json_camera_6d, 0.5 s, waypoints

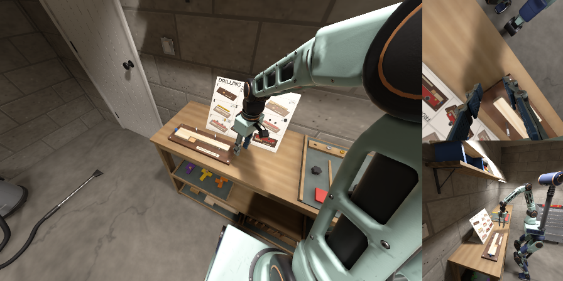R 136 33 628, 0 66 75, -76 49 -43, 46. Base. Camera 607, 0 -66 -75
{"arm": {"position": [0.136, 0.033, 0.628], "rotation": [0.645, 0.577, -0.501, -0.764, 0.485, -0.425], "gripper": 0.046}, "base": [0.000, 0.000, 0.000]}

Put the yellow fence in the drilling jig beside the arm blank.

{"arm": {"position": [0.331, 0.065, 0.593], "rotation": [0.355, 0.696, -0.624, -0.935, 0.266, -0.235], "gripper": 0.050}, "base": [0.000, 0.000, 0.000]}
